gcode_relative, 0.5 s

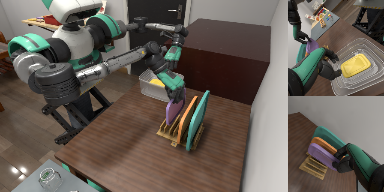R 552 21 986, 4 0 -100, 100 0 4, 0, tips 15 38 123, 23 52 124, 5 51 124, -10 43 56, -22 42 51. L 410 298 952, 0 0 -100, 2 100 0, 30, tips 15 -24 124, 24 -69 125, 6 -69 125, -10 -40 66, -21 -39 60. Base. Camera 740 -557 1427, -40 71 -58, 87 49 0

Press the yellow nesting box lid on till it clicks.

T1 M100 (thumb) -1.4 -0.4 0.3
T2 G91 G1 X-24.9 Y0.8 Z-16.9 A0.0 B0.0 C0.0 S30.4
